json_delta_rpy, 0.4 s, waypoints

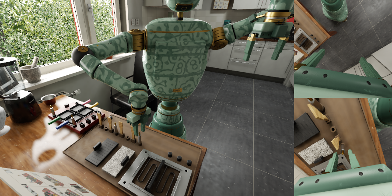R 381 -250 101, 0 0 -100, -62 78 0, 32. L 404 232 454, 0 0 -100, 0 100 0, 110. Base. Camera 925 -272 595, -87 9 -49, 11 99 0

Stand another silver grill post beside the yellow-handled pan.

{"right": {"position": {"x": 0.3, "y": -0.8, "z": -42.2}, "rotation": {"roll": 0.5, "pitch": -0.1, "yaw": 0.6}}, "left": {"position": {"x": 0.1, "y": 0.0, "z": -0.1}, "rotation": {"roll": 0.2, "pitch": 0.1, "yaw": 0.0}}, "base": {"forward": -0.1, "left": -0.2, "turn_left": 0.0}}
